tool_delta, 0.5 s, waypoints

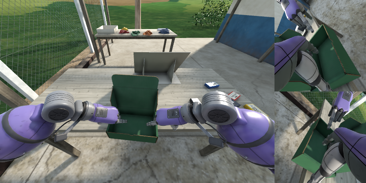R 106 389 192, -1 98 20, -99 -4 15, 71, tips 15 -12 123, 15 106 124, 6 44 74, -10 41 66. L -112 393 218, 1 93 36, -100 1 -1, 72, tips 15 12 123, 15 -106 124, 6 -43 75, -10 -40 66. Base. Head 0 43. Camera 1291, 0 68 73, 100 0 0

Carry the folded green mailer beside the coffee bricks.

R503512506504497494499t500500500i500500500m500500499r500500500 L502524501503493512499t500500500i500501500m500500500r500500499 B500500500
